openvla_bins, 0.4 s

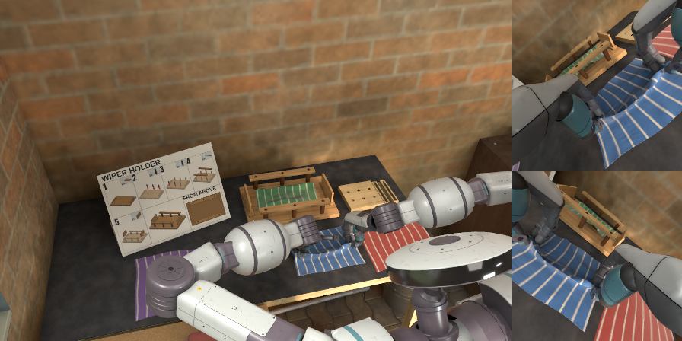R 343 252 1623, 0 77 64, -36 -60 72, 11, tips 21 46 152, 30 76 154, 6 79 154. L 155 279 1596, -1 77 64, 9 63 -77, 10, tips 21 -40 152, 29 -70 154, 6 -72 154. Base. Camera 1261, -1 -77 -63

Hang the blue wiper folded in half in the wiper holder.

128 128 128 128 128 128 57 128 128 128 128 128 128 128 128 128 128 128 128 128 128 128 56 128 128 128 129 128 127 128 123 127 128 128 128
